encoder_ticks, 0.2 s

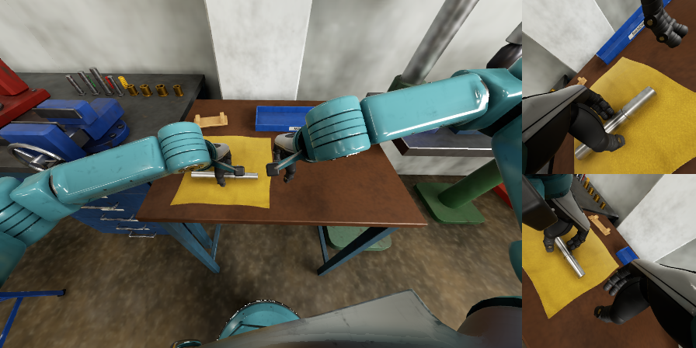R joints 109 44 -96 138 56 -87 93, 445 -129 933, 0 0 -100, 100 5 0, 34, tips 15 23 124, 21 71 125, 4 71 125. L joints 83 24 -78 113 41 -88 69, 508 22 879, 0 0 -100, -97 25 0, 43, tips 14 -18 125, 21 -75 126, 4 -76 125. Torso joints 222. Base. Camera 179 -16 1269, 62 -13 -78, -20 -98 0
3292,2545,958,3613,2689,1059,3109,34,15,23,124,21,71,125,4,71,125,2988,2316,1162,3338,2509,1044,2838,43,14,-18,125,21,-75,126,4,-76,125,222,0,0,2048

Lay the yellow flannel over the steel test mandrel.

3292,2545,958,3613,2689,1059,3109,34,15,22,125,21,71,125,4,70,125,2996,2315,1170,3341,2520,1035,2836,43,15,-18,125,21,-76,126,4,-76,125,222,0,0,2048
